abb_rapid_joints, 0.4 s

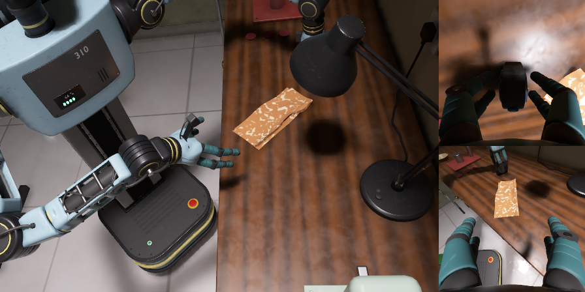R joints 62 22 -72 106 79 -52 79, 398 149 150, -1 79 -62, 100 -5 -7, 112, tips 19 -66 131, 19 66 131, -19 65 131, -19 -66 131. L joints 4 107 -39 88 111 -55 103, 347 604 40, 4 2 -100, 47 -88 0, 58, tips 19 37 131, 19 -37 131, -19 -37 131, -19 38 131. Torso joints 640. Camera 846 -116 854, -49 31 -81, 68 72 -14
T_ROB_R: MoveAbsJ [61.8,21.8,-72.1,106.1,79.0,-52.1,79.1], vmax, fine, tool0;
T_ROB_R: g_MoveTo 111.7;
T_ROB_R: Set_thumb [18.6,-66.2,131.3];
T_ROB_R: Set_index [18.6,65.7,131.5];
T_ROB_R: Set_middle [-18.6,65.5,130.9];
T_ROB_R: Set_ring [-18.6,-65.8,131.1];
T_ROB_L: MoveAbsJ [4.1,107.1,-38.6,87.8,110.8,-55.2,103.4], vmax, fine, tool0;
T_ROB_L: g_MoveTo 57.7;
T_ROB_L: Set_thumb [18.6,37.1,131.0];
T_ROB_L: Set_index [18.6,-36.9,131.1];
T_ROB_L: Set_middle [-18.6,-37.0,131.1];
T_ROB_L: Set_ring [-18.6,37.5,131.4];
Set_torso [639.9];

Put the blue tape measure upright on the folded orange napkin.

T_ROB_R: MoveAbsJ [61.8,21.7,-72.1,106.0,79.0,-52.1,79.0], vmax, fine, tool0;
T_ROB_R: Set_thumb [18.6,-66.1,131.5];
T_ROB_R: Set_index [18.6,66.2,131.6];
T_ROB_R: Set_middle [-18.6,65.4,131.0];
T_ROB_R: Set_ring [-18.6,-65.7,131.3];
T_ROB_L: MoveAbsJ [4.1,107.3,-38.9,88.1,110.7,-54.8,103.6], vmax, fine, tool0;
T_ROB_L: g_MoveTo 52.4;
T_ROB_L: Set_thumb [18.6,32.1,131.0];
T_ROB_L: Set_index [18.6,-31.9,131.1];
T_ROB_L: Set_middle [-18.6,-32.2,131.1];
T_ROB_L: Set_ring [-18.6,32.5,131.4];
